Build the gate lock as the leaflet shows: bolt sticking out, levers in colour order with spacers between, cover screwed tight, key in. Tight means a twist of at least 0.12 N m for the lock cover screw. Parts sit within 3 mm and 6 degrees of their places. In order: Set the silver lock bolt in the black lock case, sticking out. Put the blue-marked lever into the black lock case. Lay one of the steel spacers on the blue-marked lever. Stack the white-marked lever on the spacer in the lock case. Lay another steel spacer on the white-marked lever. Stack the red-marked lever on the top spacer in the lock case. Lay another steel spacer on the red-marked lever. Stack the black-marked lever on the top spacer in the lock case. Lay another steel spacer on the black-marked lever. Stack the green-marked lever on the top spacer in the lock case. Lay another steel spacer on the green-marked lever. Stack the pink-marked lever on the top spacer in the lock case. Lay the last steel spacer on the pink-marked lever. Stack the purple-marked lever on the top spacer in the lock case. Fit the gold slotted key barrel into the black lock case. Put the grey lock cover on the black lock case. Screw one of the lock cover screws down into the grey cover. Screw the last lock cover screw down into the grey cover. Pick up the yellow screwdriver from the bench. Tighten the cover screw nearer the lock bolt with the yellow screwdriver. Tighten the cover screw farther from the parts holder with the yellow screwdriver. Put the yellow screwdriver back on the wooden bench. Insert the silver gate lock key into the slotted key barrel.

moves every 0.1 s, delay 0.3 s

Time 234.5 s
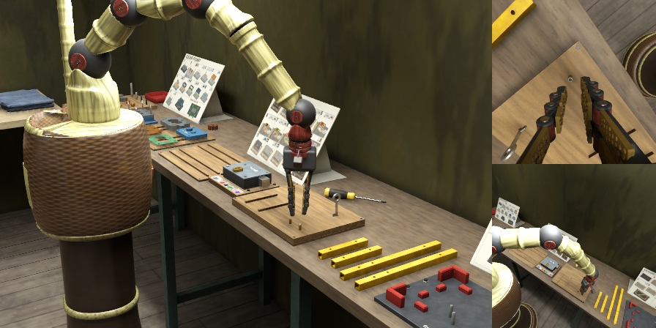C519 R535677669500600501400500507020e466532696

hold
hold
hold
hold
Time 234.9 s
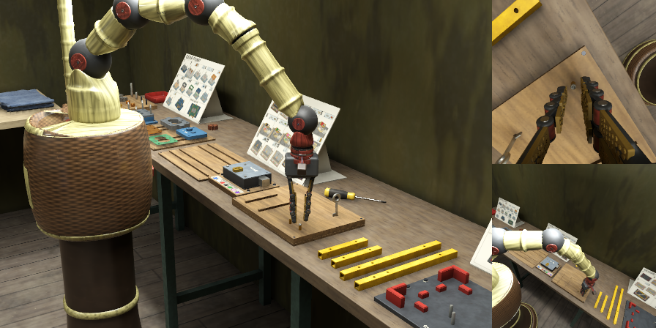C519 R536681668500600500400500503020e468535695

R499498502
R498498503
hold
hold
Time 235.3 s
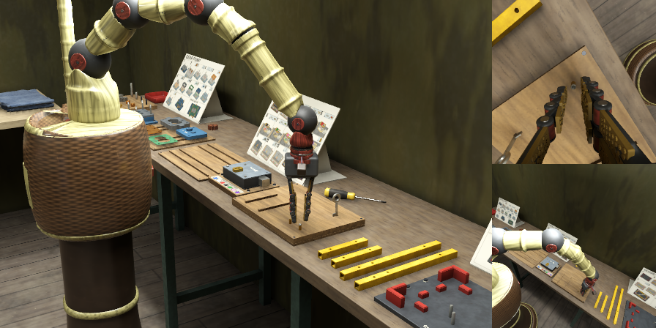C519 R536681668500600500400500503020e468535695

hold
R500503501500500500496
R500508502
R500510502
R500507501
